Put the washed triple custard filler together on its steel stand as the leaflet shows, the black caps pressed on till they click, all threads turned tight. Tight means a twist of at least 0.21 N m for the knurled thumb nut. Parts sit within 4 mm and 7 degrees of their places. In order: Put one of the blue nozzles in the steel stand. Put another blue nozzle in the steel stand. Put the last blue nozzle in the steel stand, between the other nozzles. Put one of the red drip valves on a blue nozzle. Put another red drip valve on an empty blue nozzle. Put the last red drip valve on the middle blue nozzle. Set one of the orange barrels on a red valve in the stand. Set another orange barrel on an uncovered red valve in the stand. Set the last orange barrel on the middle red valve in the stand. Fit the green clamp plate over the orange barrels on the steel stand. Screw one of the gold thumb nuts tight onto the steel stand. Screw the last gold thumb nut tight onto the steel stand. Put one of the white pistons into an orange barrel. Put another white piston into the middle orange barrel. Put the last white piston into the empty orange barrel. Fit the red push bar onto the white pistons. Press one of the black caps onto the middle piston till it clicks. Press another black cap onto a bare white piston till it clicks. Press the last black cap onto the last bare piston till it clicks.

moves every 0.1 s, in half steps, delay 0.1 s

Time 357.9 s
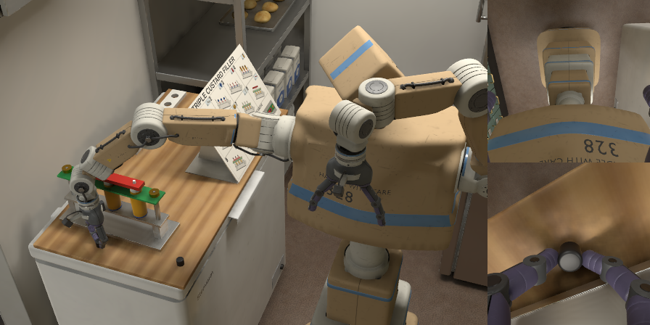C539 R379840588500600500439500579017t500484647i500518647e433737586 L544740501500600500407500536126t500575646i500426647e607681525

Rt500533479i500454467
Ri500455468
Rt500531481i500454468
hold
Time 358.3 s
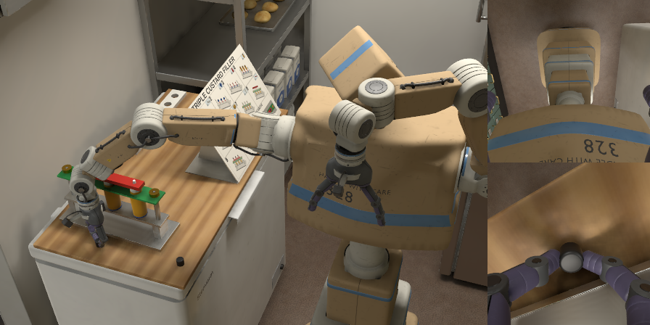C539 R379840588500600500439500579014t500487645i500517646e433737586 L544740501500600500407500536126t500575646i500426647e607681525

hold
R504478501
R504458501
R504434501
R505418503500502498500
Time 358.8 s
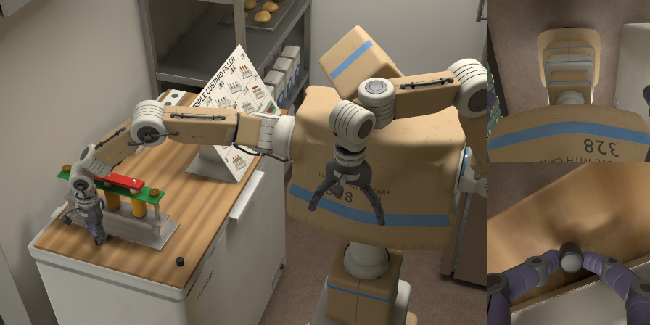C539 R379835588499600500439500579014t500487645i500517646e434731586 L544740501500600500407500536126t500575646i500426647e607681525

R507406504500504498500
R508404508500506498500
R510404512500510500500
R511404515500514500500
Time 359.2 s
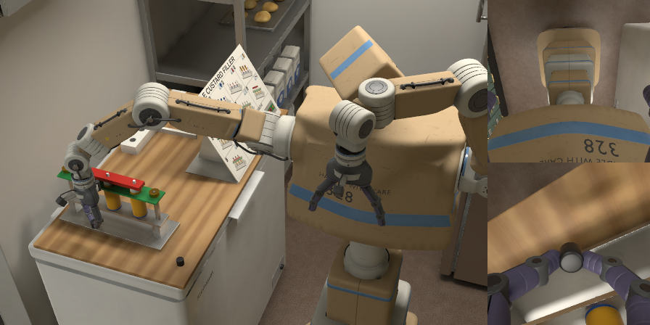C539 R380816589500600500441500581014t500487645i500517646e438718587 L544740501500600500407500536126t500575646i500426647e607681525

R514404519500520498500
R517406526500526498500
R522408540500540498500
R529418553500552498500
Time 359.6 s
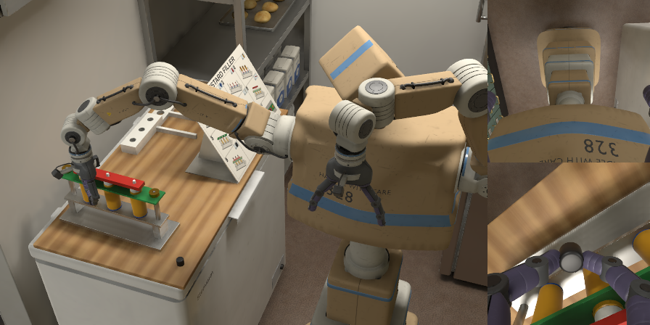C539 R382797593499600500455500589014t500487645i500517646e445706590 L544740501500600500407500536126t500575646i500426647e607681525

R535428565500564498500
R539442568500568498500
R532456558502558500500
R523470538502540500500
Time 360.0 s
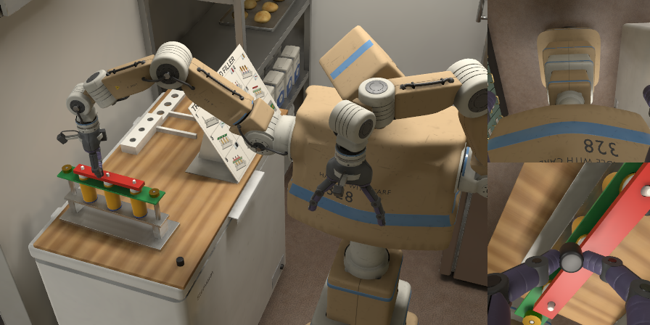C539 R389783606500600499499501600014t500487645i500517646e452697598 L544740501500600500407500536126t500575646i500426647e607681525

R512484519500520498500
R507492508
hold
R504496501502500500500
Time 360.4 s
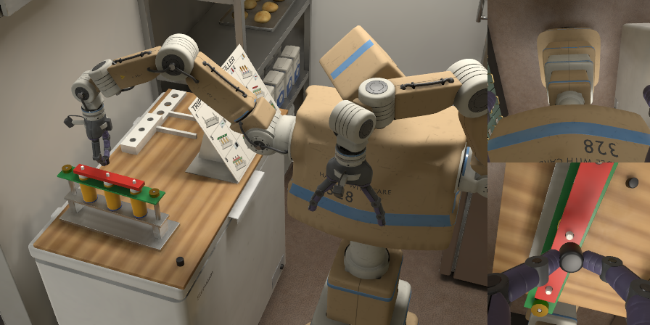C539 R391781610500600499512501599014t500487645i500517646e453697599 L544740501500600500407500536126t500575646i500426647e607681525

hold
hold
R502514500
R500530500
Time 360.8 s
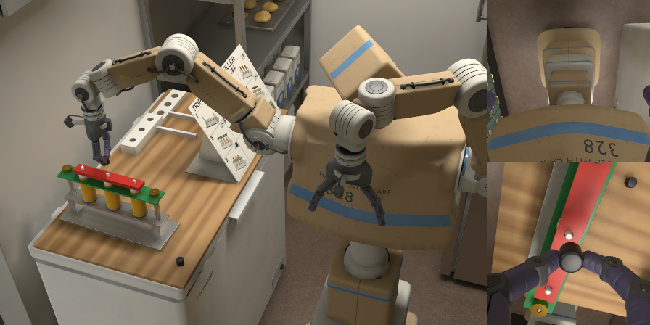C539 R391781610500600500512500599014t500487645i500517646e453697599 L544740501500600500407500536126t500575646i500426647e607681525

R500534500
R502530498
R504516499
R504504501
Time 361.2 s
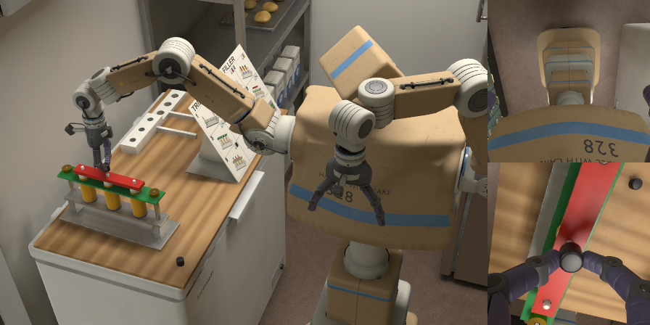C539 R390788609500600500512500599014t500487645i500517646e451699599 L544740501500600500407500536126t500575646i500426647e607681525

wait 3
Rt500530482i500454467
R504498501
hold
hold
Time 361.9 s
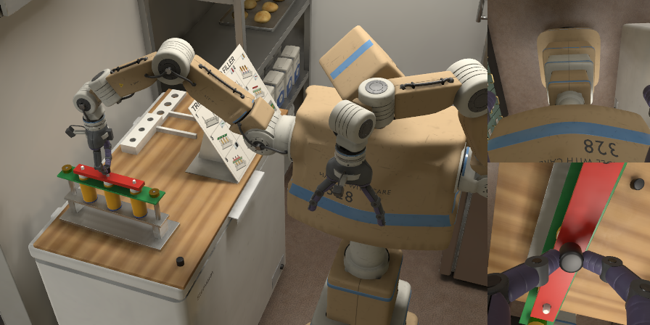C539 R390789609500600500512500599014t500487645i500517646e451699599 L544740501500600500407500536126t500575646i500426647e607681525

hold
R502504502
R503512503
R504518501
R504516501
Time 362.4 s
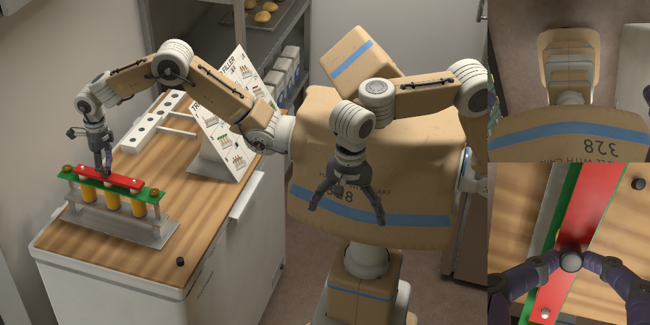C539 R390792609500600500512500599014t500487645i500517646e450701599 L544740501500600500407500536126t500575646i500426647e607681525

R504514501
R504518501
hold
Rt500531481i500455470
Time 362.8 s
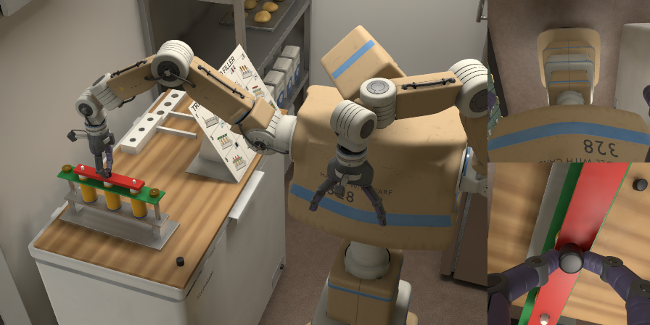C539 R390792609499600501512500599014t500486645i500517645e449701599 L545740501500600500407500536126t500575646i500426647e607681525

hold
hold
R504506501
R504498501
R504492501
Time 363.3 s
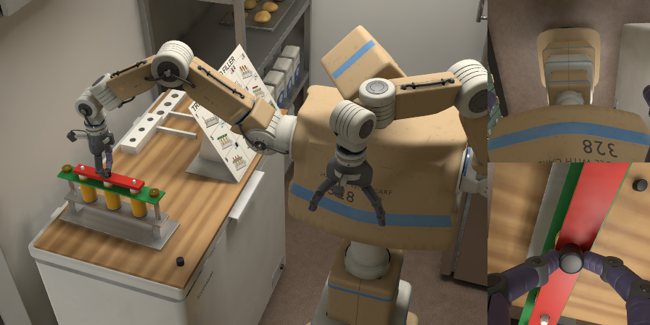C539 R390792609500600501512499599014t500487645i500517645e449701599 L544740501500600500407500536126t500575646i500426647e606681525

R504488501
R506488501
R506488501
hold
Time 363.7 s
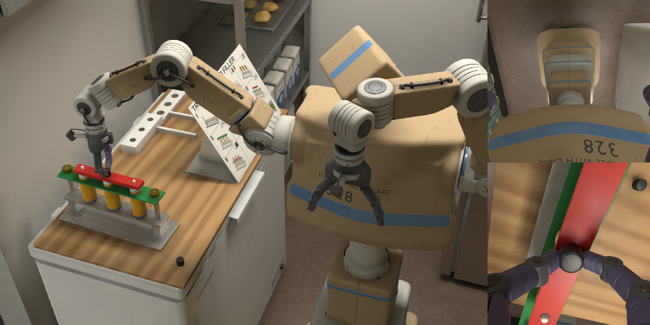C539 R390791609500600500512500599014t500487645i500517646e450700599 L544740501500600500407500536126t500575646i500426647e607681525

hold
hold
R504504501
R504508501
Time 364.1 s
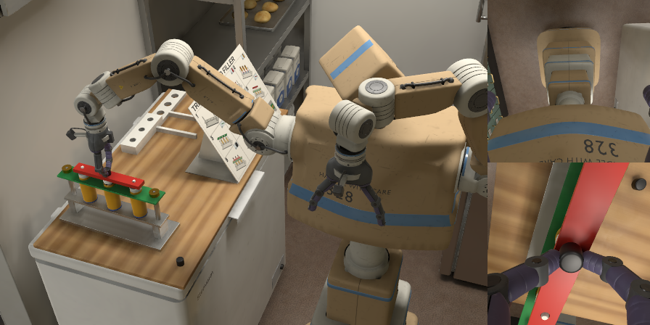C539 R390791609500600500512500599014t500487645i500517646e450700599 L544740501500600500407500536126t500575646i500426647e607681525

R504506501
hold
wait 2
Rt500517492i500474488
Rt500501500i500499500
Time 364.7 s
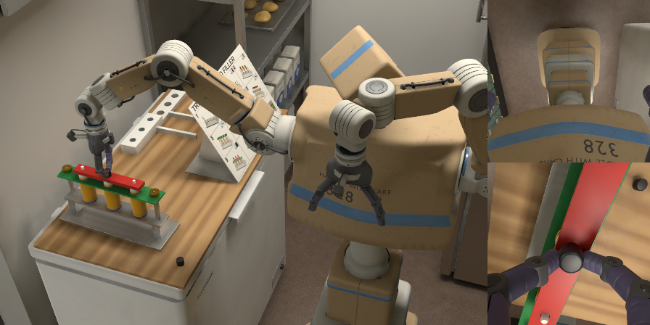C539 R390792609500600500512500599014t500486645i500517646e450701599 L544740501500600500407500536126t500575646i500426647e607681525

Rt500498500i500502500
Rt500496500i500504500
Rt500496500i500504500
Rt500497500
Rt500497500i500501500
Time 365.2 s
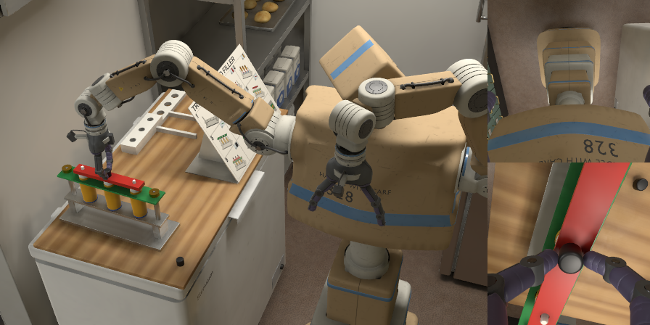C539 R390793609500600500512500599023t500482645i500521646e450701599 L544740501500600500407500536126t500575646i500426647e607681525

Rt500497500
Rt500497500i500501500
Rt500497501
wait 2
R504478501t500497500i500503500
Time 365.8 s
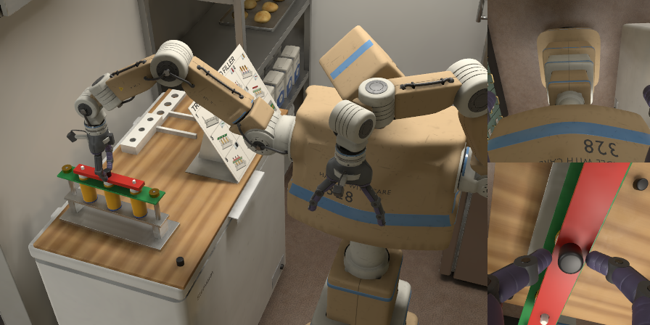C539 R390793609500600500512500599030t500477646i500523646e450701599 L544740501500600500407500536126t500575646i500426647e607681525

R503460503
R501448506502502502500
R499450514501502506500
R493468531501506515500
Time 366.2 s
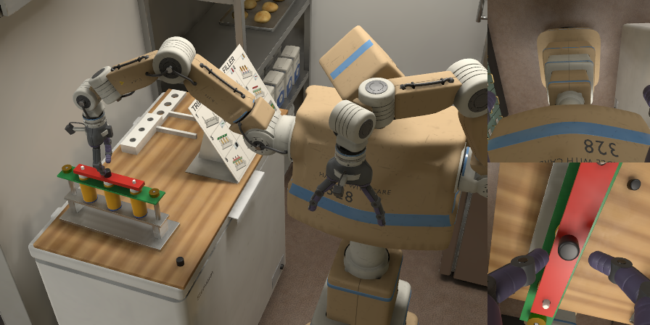C539 R390784611498600501513499599035t500474646i500526646e453697599 L544740501500600500407500536126t500575646i500426647e607681525

R487494550504510521500e513496534
R482514564504514528500e511502541
R481524570506514530500
R482528574509514533500
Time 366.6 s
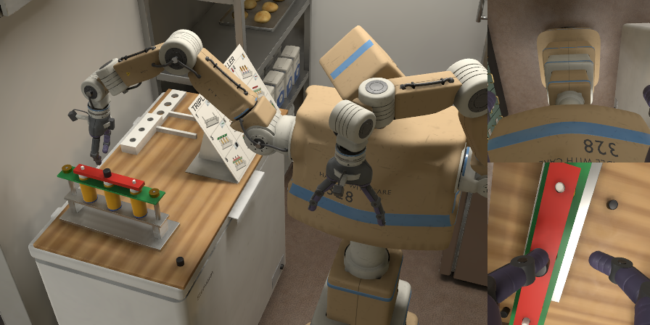C539 R385786622481598504522500598035t500474646i500526646e456697607 L544740501500600500407500536126t500575646i500426647e607681525

R485528570509514535500
R490530565509516533500
R493536562510514531500
R496556554511512527500
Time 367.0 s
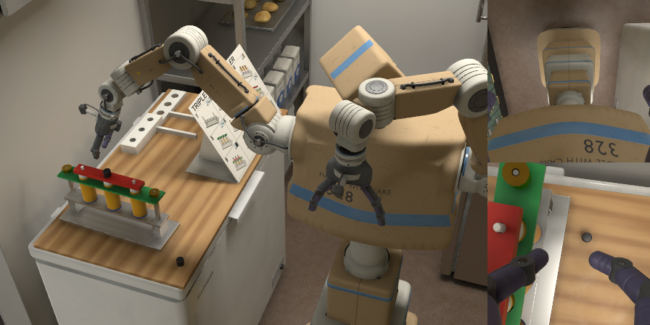C539 R381793637460591513532500595035t500474646i500526646e458699614 L544740501500600500407500536126t500575646i500426647e607681525

R497578544507510522500
R499596531507508516500
R500602518504506511500
R504602511503502507500
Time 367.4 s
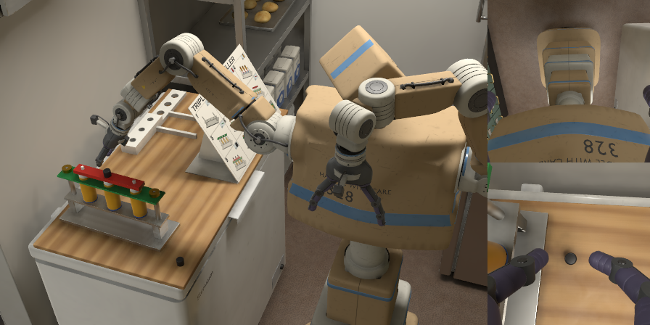C539 R380812644451585519537500593035t500474646i500526646e452710620 L544740501500600500407500536126t500575646i500426647e607681525

R503596507503500505500
R503576503
R504552501
R504524501500502502500
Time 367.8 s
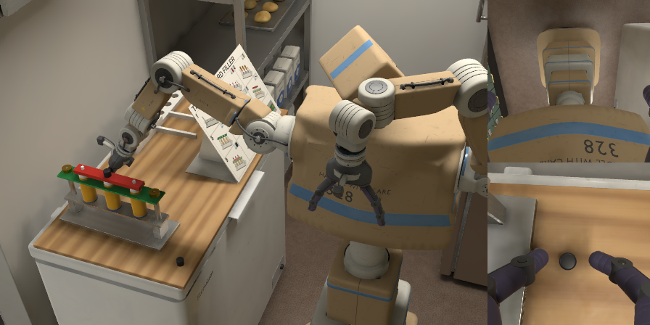C539 R380828645450584520537500593035t500474646i500526646e445721621 L544740501500600500407500536126t500575646i500426647e607681525

R504506501
hold
hold
R502508500
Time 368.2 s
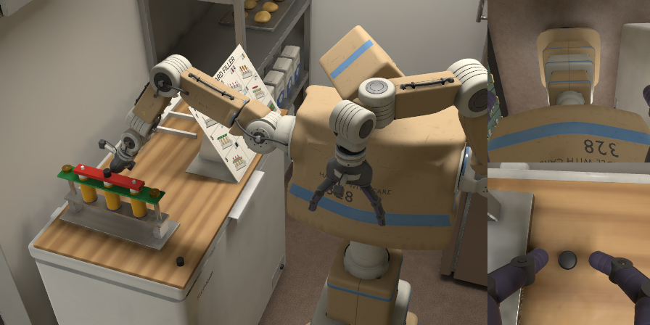C539 R380830645449584521538500593035t500474646i500526646e445722621 L544740501500600500407500536126t500575646i500426647e607681525

R502522500
R500532500
R502536502
R503532503
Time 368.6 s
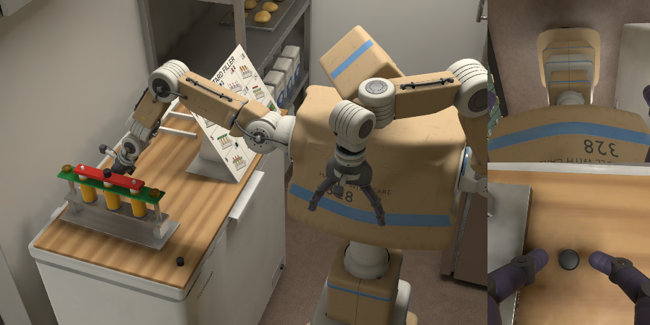C539 R380836645450584521538500593035t500474646i500526646e443728620 L544740501500600500407500536126t500575646i500426647e607681525

R504526501
R504514501
hold
R502496500
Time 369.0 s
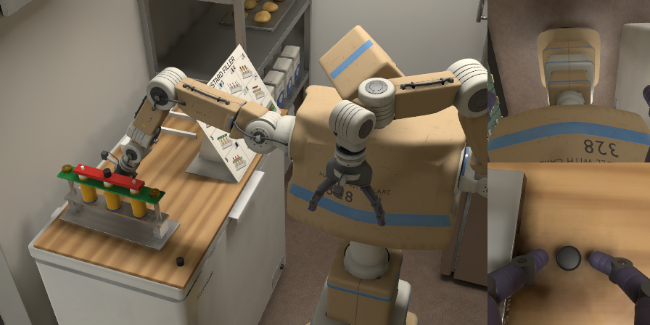C539 R380840645449584521538500593035t500474646i500526646e442732620 L544740501500600500407500536126t500575646i500426647e607681525

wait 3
Rt500505500i500496500
hold
Rt500505500
Rt500505500i500496500
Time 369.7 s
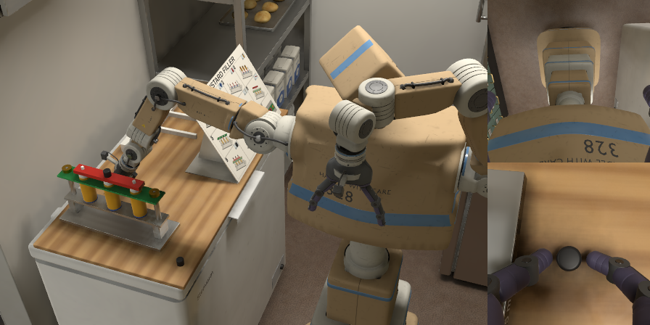C539 R380840645449584521538500593027t500479646i500522646e442732620 L544740501500600500407500536126t500575646i500426647e607681525

Rt500505500i500496500
Rt500505500
Rt500505500i500496500
Rt500501500i500496500
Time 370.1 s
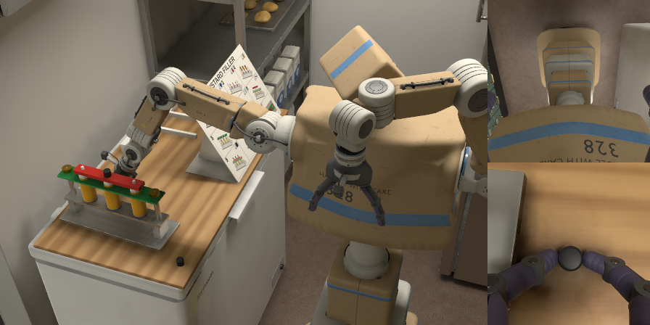C539 R380840645449584521538500593019t500484646i500519646e442732620 L544740501500600500407500536126t500575646i500426647e607681525

Rt500512495i500483494
Rt500524488i500466482
Rt500533479i500455469
Rt500531481i500456470
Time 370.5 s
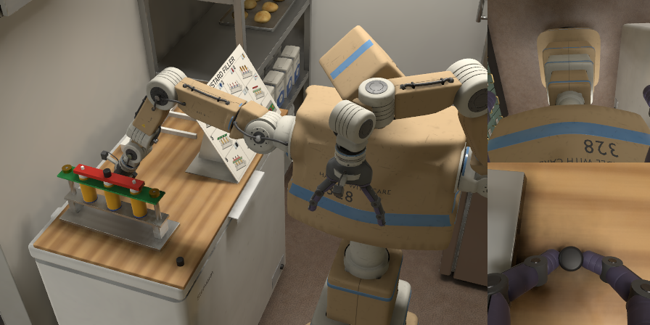C539 R380840645449584521538500593014t500486645i500517646e442732620 L544740501500600500407500536126t500575646i500426647e607681525

Rt500532481i500455470
Ri500455469
Rt500530482
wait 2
R502480500
R502460500
